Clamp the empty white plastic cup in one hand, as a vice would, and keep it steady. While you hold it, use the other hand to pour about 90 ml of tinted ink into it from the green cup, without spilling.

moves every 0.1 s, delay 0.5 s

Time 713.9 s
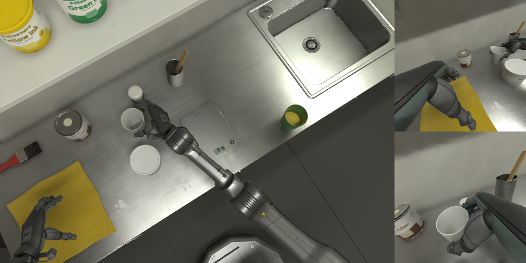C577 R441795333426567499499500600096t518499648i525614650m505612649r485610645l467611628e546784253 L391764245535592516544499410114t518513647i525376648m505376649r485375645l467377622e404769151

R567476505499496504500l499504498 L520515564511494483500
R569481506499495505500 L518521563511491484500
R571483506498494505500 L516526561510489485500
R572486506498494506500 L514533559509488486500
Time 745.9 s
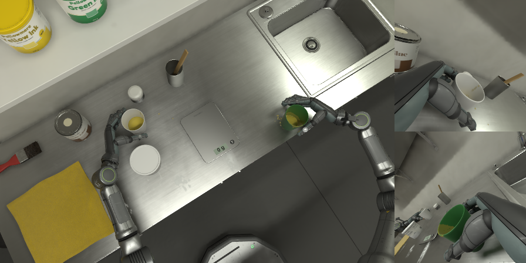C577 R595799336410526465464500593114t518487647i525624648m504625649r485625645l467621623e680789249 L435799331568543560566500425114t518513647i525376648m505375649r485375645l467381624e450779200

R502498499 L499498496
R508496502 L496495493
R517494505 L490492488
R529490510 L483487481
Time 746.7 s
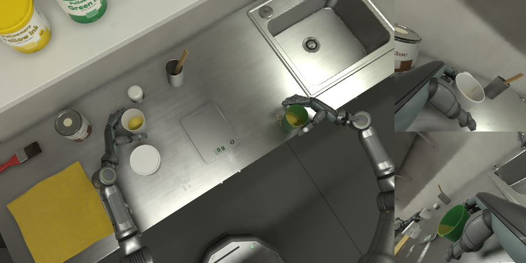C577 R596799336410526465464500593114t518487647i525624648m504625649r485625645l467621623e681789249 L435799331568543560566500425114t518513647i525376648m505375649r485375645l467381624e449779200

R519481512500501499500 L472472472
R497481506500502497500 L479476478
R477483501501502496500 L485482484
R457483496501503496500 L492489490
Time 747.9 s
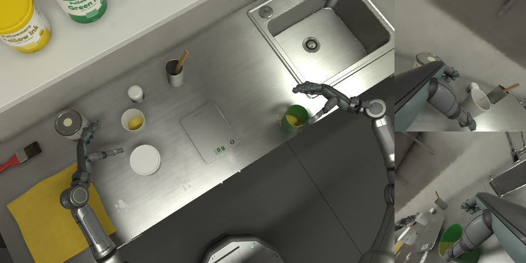C577 R597785344411533469468502595114t518487647i525624648m504625649r485625645l467621623e680779256 L416783314568543560566500425114t518513647i525376648m505375649r485375645l467381624e435782188

R428495490502505494500 L500499498
R428496490502504494500
R428496490502504494500
R428497490502504494500
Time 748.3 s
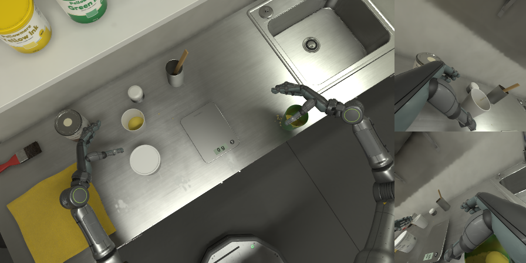C577 R577781342411538474473503596114t518487647i525624648m504625649r485625645l467622623e673784259 L416783314568543560566500425114t518513647i525376648m505375649r485375645l467381624e435782188

R428497490502505494500
R428497490502505494500
R428496489502505494500
R428496489501504494500
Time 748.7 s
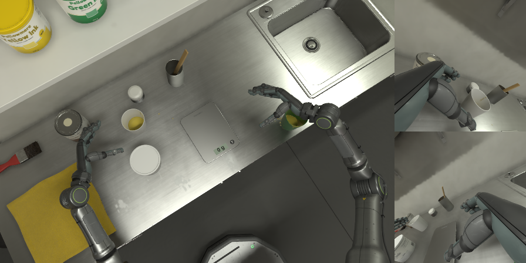C577 R551781340413545479478503598114t518487647i525624648m504625649r485625645l467622623e650795266 L416783314568543560566500425114t518513647i525376648m505375649r485375645l467381624e435782188

R428497489501504494500
R428497489502504494500
R428497489502504494500
R428496489502505494500
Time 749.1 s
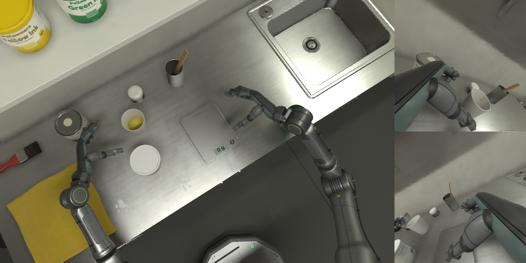C577 R527781338415551484483502599114t518487647i525624648m504625649r485625645l467622623e624802268 L416783314568543560566500425114t518513647i525376648m505375649r485375645l467381624e435782188

R428496490502505494500
R428496490502505494500
R430497490502504494500
R434497490502504495500
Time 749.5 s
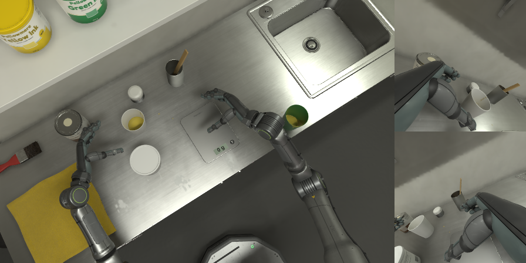C577 R504780336418556489488502599114t518487647i525624648m504625649r485625645l467622623e597802267 L415783314568542560566500425114t518513647i525376648m505375649r485375645l467381624e435782188

R441497491501504495500
R454498493
R467498495501503497500
R482499497
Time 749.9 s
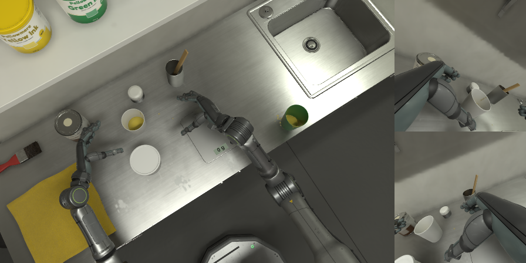C577 R480780334422562493493502600114t518487647i525624648m504625649r485625645l467622623e572797262 L415783314568542560566500425114t518513647i525376648m505375649r485375645l467381624e435782187

hold
R500499500
hold
hold
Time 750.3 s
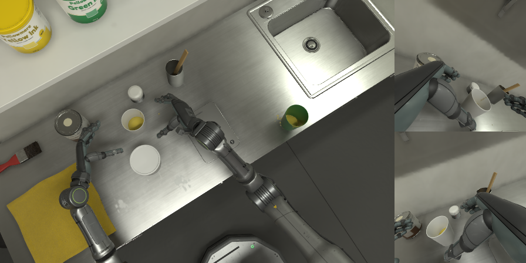C577 R461779331425566496496501600114t518487647i525624648m504625649r485625645l467622623e557790258 L415783314568542560566500425114t518513647i525376648m505375649r485375645l467381624e435782187

hold
hold
R502499500 L502498500
R503499501 L503499501
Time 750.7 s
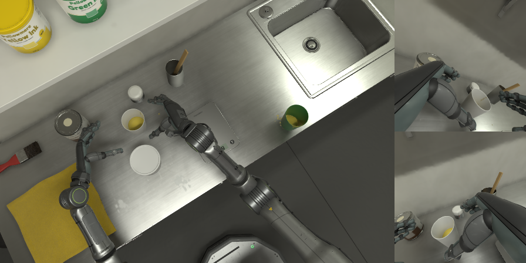C577 R457779331426567498498500600114t518487647i525624648m504625649r485625645l467622623e555788257 L415783314568542560566500425114t518513647i525376648m505375649r485375645l467381624e435782187

hold
hold
hold
R502499499
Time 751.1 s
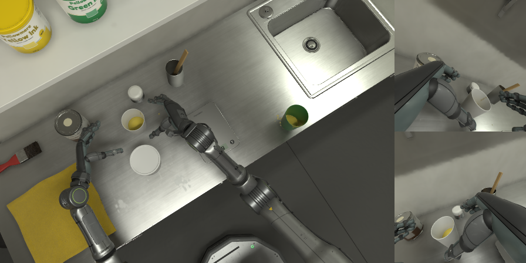C577 R457779331426567498498500600114t518487647i525624648m504625649r485625645l467622623e555789257 L415783314568542560566500425114t518513647i525376648m505375649r485375645l467381624e435782187

hold
R501500499
R497503499
R492508499
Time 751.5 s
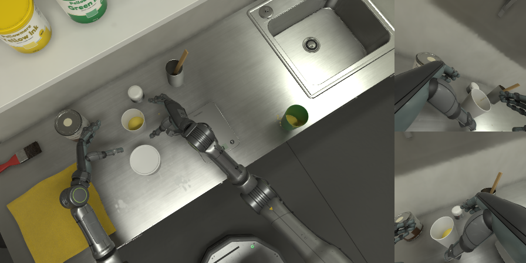C577 R458779332426567498498500600114t518487647i525624648m504625649r485625645l467622623e555789258 L416784314568542560566500425114t518513647i525376648m505375649r485375645l467381624e435782188

R484515499
R478522499
R472529498
R469532498
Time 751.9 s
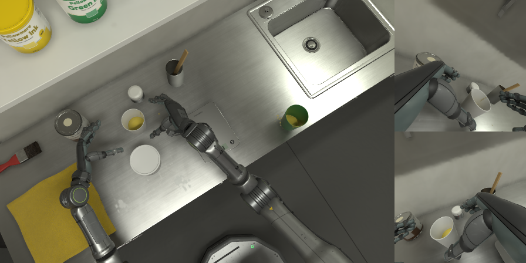C577 R458779332426567498498500600114t518487647i525624648m504625649r485625645l467622623e555789258 L416784314568542560566500425114t518513647i525376648m505375649r485375645l467381624e435782188

R471530498
R475525498
R482519499
R487513499
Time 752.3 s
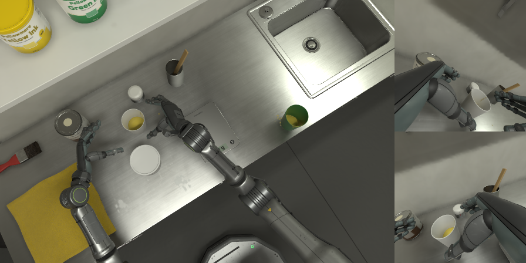C577 R452785332426567498498501600114t518487647i525624648m504625649r485625645l467622623e552788255 L416784314568542560566500425114t518513647i525376648m505375649r485375645l467381624e435782188

R491509499
R493507499
R496504499501500501500
L502498499
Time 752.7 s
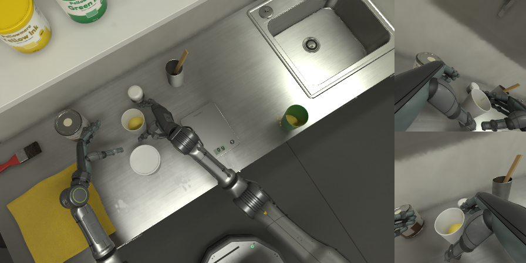C577 R443795332426567498498501600114t518487647i525624648m504625649r485625645l467622623e547785253 L415784314568542560566500425114t518513647i525376648m505375649r485375645l467381624e435782188

hold
hold
hold
hold
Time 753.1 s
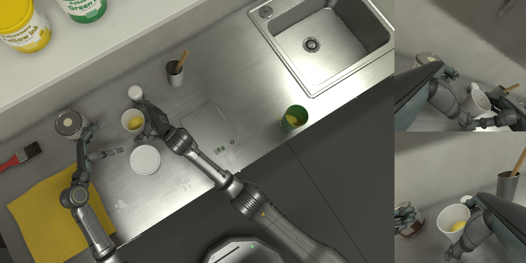C577 R439799332426567498498501600114t518487647i525624648m504625649r485625645l467622623e545783252 L415784314568542560566500425114t518513647i525376648m505375649r485375645l467381624e435782188

hold
hold
hold
hold
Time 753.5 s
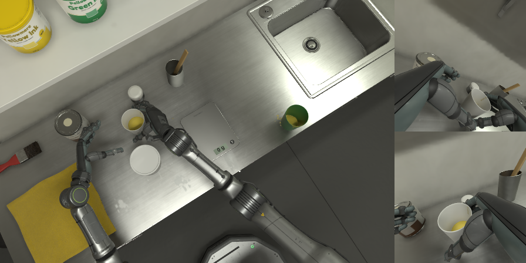C577 R438799332425567498498500600114t518487647i525624648m504625649r485625645l467622623e545783252 L415783314568542560566500425114t518513647i525376648m505375649r485375645l467381624e435782188

Rt500507502i500498501m500498500r500498500l500498501
Rt500510501i500495501m500495500r500495500l500496502
Rl500495502
Ri500502500m500495500r500496500l500496502
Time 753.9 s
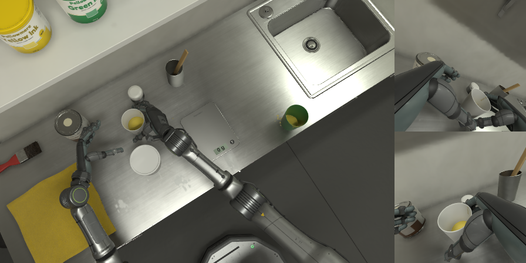C577 R438799332425567498498500600114t518487647i525624648m504625649r485625645l467622623e545783252 L415783314568542560566500425114t518513647i525376648m505375649r485375645l467381624e435782188

Rt499504500m500495500r500496500l500495502
Rt499506500m500495500r500496500l500494502
Rt500506500m500495500r500496500l500496501
Rt500505500m500495500r500496500l500498501
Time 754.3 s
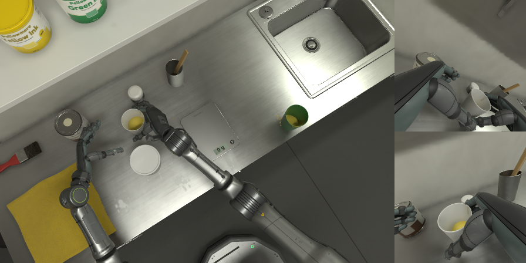C577 R438799332425567498498500600107t519495648i525618650m504621649r485621645l467617626e545783252 L415783314568542560566500425114t518513647i525376648m505375649r485375645l467381624e435782188

Rt500505500m500495500r500496500l500496501
Rt500505500m500495500r500496500l500492501
Rt500505500m500495500r500496500l500494501
Rt500505500m500495500r500496500l500496500
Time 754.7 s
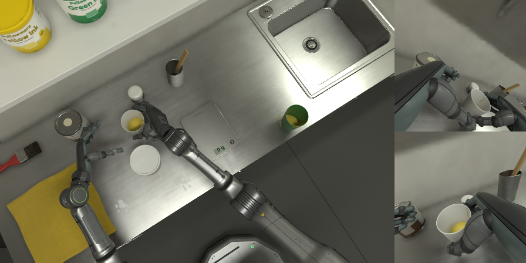C577 R438799332425567498498500600101t518500648i525622649m504616649r485617645l468610628e545783252 L415783314568542560566500425114t518513647i525376648m505375649r485375645l467381624e435782188

Rt500499500m500495500r500496500l500496500
Rm500495500r500496500
Rm500495500r500495500l500496500
Rt500506500i499496501m500499500r500501500l499512499
